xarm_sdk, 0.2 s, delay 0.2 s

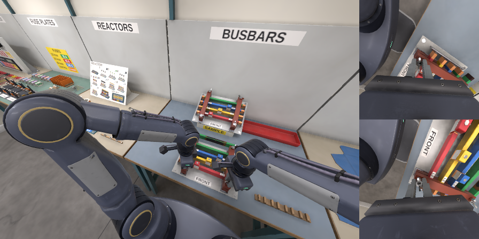R 295 -90 85, 0 0 -100, 89 46 0, 16. L 296 110 84, 0 0 -100, 89 46 0, 16. Base. Camera 47 32 617, 67 28 -69, 39 -92 0
right.set_servo_cartesian([294.5, -89.5, 85.2, -179.8, -0.2, 117.4])
right.set_gripper_position(123)
left.set_servo_cartesian([295.7, 109.8, 84.1, 179.8, -0.1, 117.4])
left.set_gripper_position(122)
base.move(0.0, 0.0, 0.0)

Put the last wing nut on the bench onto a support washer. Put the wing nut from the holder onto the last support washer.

right.set_servo_cartesian([295.1, -89.6, 82.7, -179.9, -0.1, 117.4])
right.set_gripper_position(230)
left.set_servo_cartesian([295.2, 110.4, 83.6, 179.9, -0.1, 117.4])
left.set_gripper_position(230)
base.move(0.1, 0.0, 0.0)
